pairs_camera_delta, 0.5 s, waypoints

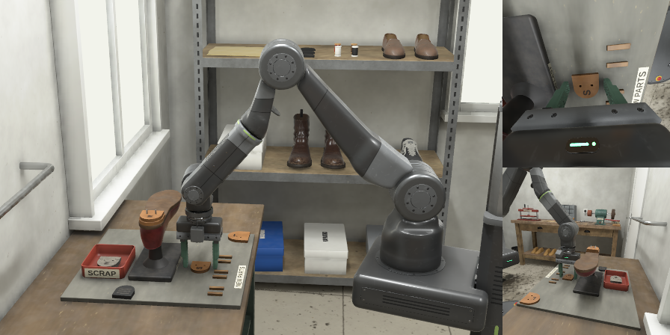R -131 244 1731, 0 95 32, 100 3 -9, 66. Camera 817, 0 -95 -32

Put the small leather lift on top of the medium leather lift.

position x=+0 y=+0 z=+1 grip=-30
